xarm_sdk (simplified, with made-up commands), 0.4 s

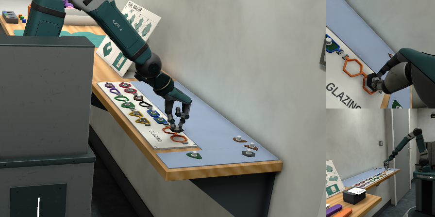R 116 -467 53, 1 -6 -100, 9 -99 6, 1, tips 15 36 124, 16 59 125, 6 44 64. Base. Camera -1321 207 653, 87 -38 -33, -36 -93 11
arm.set_servo_cartesian([116.0, -466.8, 53.3, 176.4, 0.0, 4.9])
arm.set_gripper_position(9)
arm.move_thumb(15.4, 35.7, 124.4)
arm.move_index(15.6, 59.4, 125.3)
arm.move_middle(6.4, 44.0, 64.3)
base.move(0.0, 0.0, 0.0)

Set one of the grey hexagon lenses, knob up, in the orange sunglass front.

arm.set_servo_cartesian([111.9, -474.2, 42.3, 176.3, -0.1, 3.7])
arm.set_gripper_position(0)
arm.move_thumb(16.3, 43.2, 122.4)
arm.move_index(16.9, 53.0, 123.0)
arm.move_middle(6.3, 44.0, 64.1)
